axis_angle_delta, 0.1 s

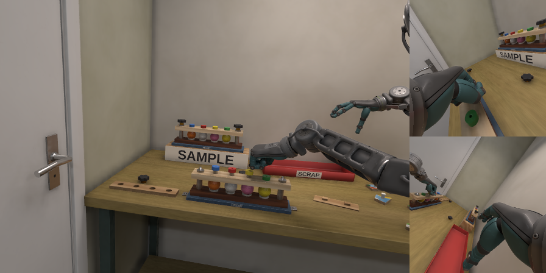R 356 -261 1098, 38 32 -87, 67 55 50, 96, tips 15 -12 123, 21 106 124, 4 106 125, -13 107 122. L 434 228 958, 34 -9 -94, -85 -46 -26, 0, tips 35 -65 102, 20 -42 63, 5 -40 64, -10 -37 58. Base. Camera -74 962 1263, 70 -68 -22, -68 -73 6

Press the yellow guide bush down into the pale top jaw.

right position: -0.1 0.0 -0.1; rotation: 0.16 0.99 0.05 0.1; thumb: 0.0 0.0 0.0
left position: 0.8 0.7 -0.9; rotation: -0.64 0.77 0.01 0.4; thumb: -0.1 0.0 0.0; index: 0.0 0.0 0.0; middle: 0.0 -0.1 0.0; ring: 0.0 0.0 0.0
base: 0.0 0.0 0.0
